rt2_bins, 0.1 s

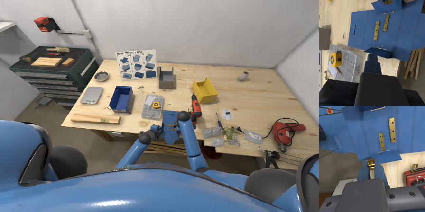R 413 -107 894, 0 0 -100, 100 -2 0, 15. L 419 33 894, 64 -35 -69, -73 0 -68, 0. Base. Camera 100 7 1684, 55 6 -83, 10 -99 0

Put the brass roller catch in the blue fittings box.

0 129 135 128 128 128 128 228 128 128 128 128 128 128 248 128 128 128
